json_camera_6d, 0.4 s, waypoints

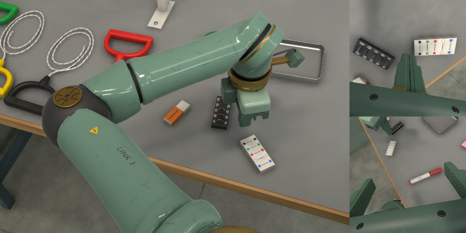R 396 -12 639, -55 5 83, 65 -59 47, 110. L 132 5 875, 6 57 82, 15 80 -58, 0. Camera 782, -6 -58 -81
{"right": {"position": [0.396, -0.012, 0.639], "rotation": [-0.517, -0.805, -0.292, 0.654, -0.591, 0.472], "gripper": 0.110}, "left": {"position": [0.132, 0.005, 0.875], "rotation": [0.987, -0.155, 0.039, 0.149, 0.804, -0.575], "gripper": 0.000}}

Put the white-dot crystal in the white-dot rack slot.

{"right": {"position": [0.396, -0.012, 0.639], "rotation": [-0.517, -0.805, -0.292, 0.654, -0.591, 0.471], "gripper": 0.110}, "left": {"position": [0.156, 0.043, 0.849], "rotation": [0.924, -0.340, 0.175, 0.378, 0.742, -0.554], "gripper": 0.001}}
